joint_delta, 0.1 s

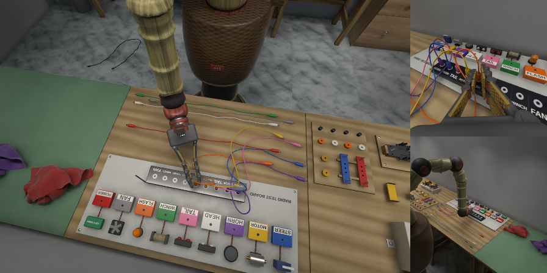R joints 14 45 34 97 139 63 1, 696 3 61, 81 40 -42, 46 -89 2, 11. Torso joints 284. Base. Camera 817 70 680, -41 -9 -91, -18 98 -1

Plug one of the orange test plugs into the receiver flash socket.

R501500501501500501499515 B500500500
